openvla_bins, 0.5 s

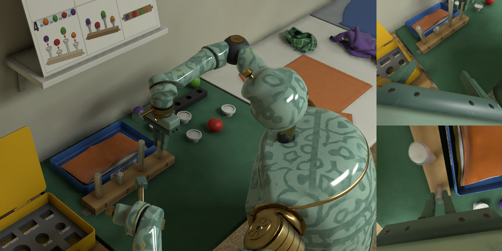R -86 57 1715, -6 79 60, -74 -44 50, 19. L -141 229 1402, -23 10 97, 94 27 19, 110. Base. Camera 1172, 7 -79 -60

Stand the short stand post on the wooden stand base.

128 139 135 128 128 128 1 128 128 128 128 128 128 255 128 128 128
